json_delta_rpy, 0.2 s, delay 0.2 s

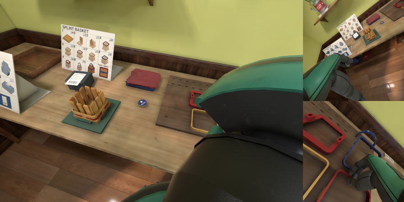R 56 -651 38, 0 -1 -100, 51 -86 1, 0, tips 16 39 125, 24 54 125, 6 53 124, -9 40 60, -21 39 55. L 361 458 487, 0 1 -100, -66 75 1, 96, tips 15 12 123, 21 -106 124, 4 -106 125, -13 -107 122, -28 -104 102. Base. Head -44 45. Camera 84 -55 567, 47 -49 -73, -69 -72 4

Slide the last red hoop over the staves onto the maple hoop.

{"right": {"position": {"x": 6.4, "y": 3.5, "z": 37.6}, "ring": {"ring_x": 0.8, "ring_y": 0.9, "ring_z": -0.5}, "little": {"little_x": -0.1, "little_y": 0.3, "little_z": -1.1}}}
